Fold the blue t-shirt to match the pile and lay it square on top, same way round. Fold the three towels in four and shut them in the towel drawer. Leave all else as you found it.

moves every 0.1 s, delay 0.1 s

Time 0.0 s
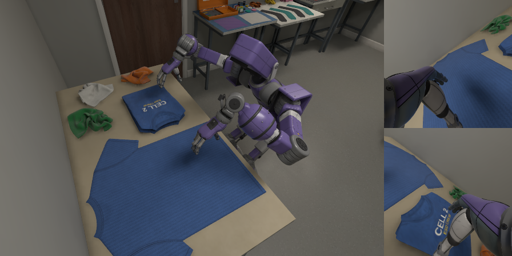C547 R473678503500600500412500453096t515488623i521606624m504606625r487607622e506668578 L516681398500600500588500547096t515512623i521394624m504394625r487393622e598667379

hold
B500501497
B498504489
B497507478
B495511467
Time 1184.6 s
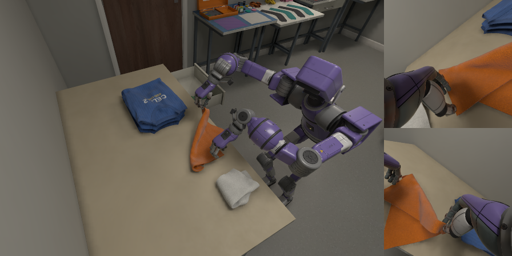C547 R517692471500600500412500452000t515541623i522555626m504556625r488549622e571671545 L535713412500600500588500547034t515478625i521428625m504429625r487427622e610676371

L500514501e501505498
L500510500
hold
L500501500
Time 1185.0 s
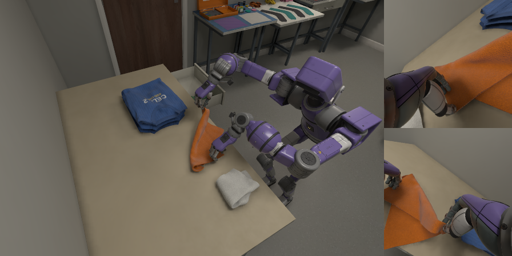C547 R517692471500600500412500452000t515541623i522555626m504556625r488549622e571671545 L535719413500600500588500547034t515478625i521428625m504429625r487427622e610679371

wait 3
L500501500
L500503500
L500503500
L500503500
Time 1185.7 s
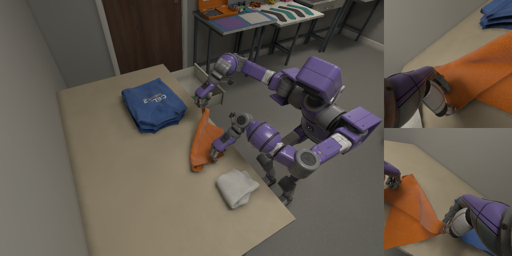C547 R517692471500600500412500452000t515541623i522555626m504556625r488549622e571671545 L535719413500600500588500547034t515478625i521428625m504429625r487427622e610679371

L500503500
L500504500
Li500501500
Lt500498500m500501500r500504500
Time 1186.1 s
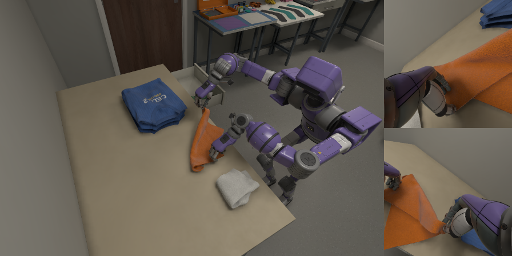C547 R517692471500600500412500452000t515541623i522555626m504556625r488549622e571671545 L534720413500600500588500547034t515478625i521428625m504429625r487427622e610680371

Lt501491498i500505499m500503499r500507500
L501503500t501484496i500509498m500505498
Lt501484496i500510498m500505499
Lt501486496i500509498m501504499r500502500
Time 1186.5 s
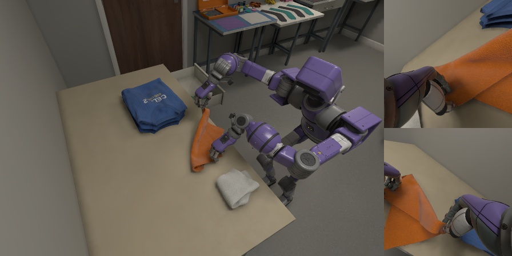C547 R517692471500600500412500452000t515541623i522555626m504556625r488549622e571671545 L535720413500600500588500547018t516467622i521434624m504433624r487434622e610680371

Lt501492498m501503500r500503500
L501503500t500499500i500502500m500502500r500504500
Lt499504502i500500501m500501501
Lt499506503i500499501r500503500
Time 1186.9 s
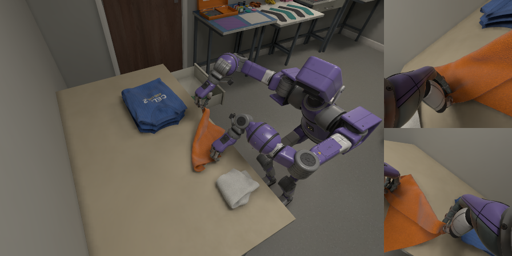C547 R517692471500600500412500452000t515541623i522555626m504556625r488549622e571671545 L535720413500600500588500547006t516459620i521439623m504437624r487438622e610680371

Lt499506503
L500503500
Lt500505501i500498501m500499501r500498500
Lt500507501i500496501m500497501r500495500
L501503500t500508501i500495501r500494500
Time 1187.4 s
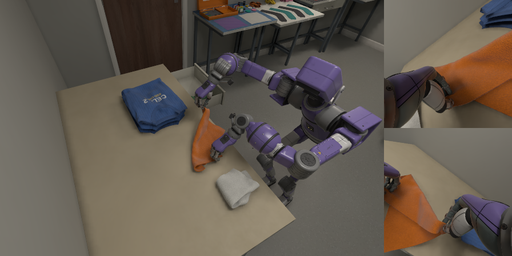C547 R517692471500600500412500452000t515541623i522555626m504556625r488549622e571671545 L535720413500600500588501547011t515464623i521439624m504437624r487439622e610680371

Lt500507501i500495501m500497501
L500503500t500506501i500495501m499497501
Lt500502501m500499501r500502500
L500503500t500494499i500501500m500501500r500506500
Lt501487497i500505499m500503499
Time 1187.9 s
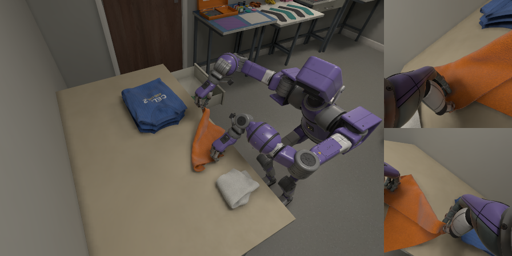C547 R518692471500600500412500452000t515541623i522555626m504556625r488549622e571671545 L535720413500600500588500547021t515471624i521436624m504435625r487434622e610680371

Lt502482494i500508498m500504498
L500502500t502484495i500508498m500505499
L501502500i499506498
Li499507498m500503500r500501500
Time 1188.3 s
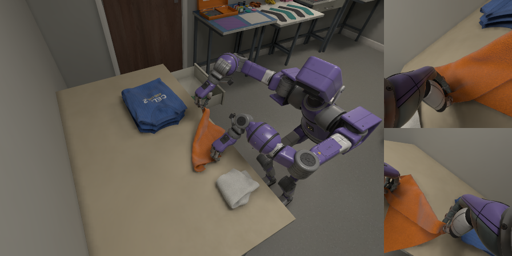C547 R517692471500600500412500452000t515541623i522555626m504556625r488549622e571671545 L535720413500600500588500547003t516457620i521440624m504439623r487439622e610680371

Lt501491497i499508498m500503499r500502500
L501503500r500502500
Lt501492497i500508498r500502500
Lt501491496i500509497m500503499r500502500
